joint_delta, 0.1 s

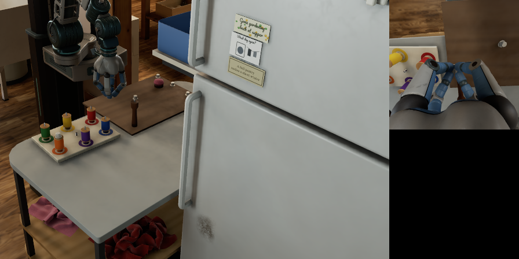R joints 54 -49 7 116 0 56 -48, 486 -157 108, 0 0 -100, 72 69 0, 10, tips 0 -14 157, 15 0 157, 0 16 157, -14 0 158. Torso joints 530. Camera 1808 -1103 988, -57 62 -54, 70 71 7

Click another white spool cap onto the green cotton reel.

R535546522446504532417490t500505497i489500494m500491495r511500494
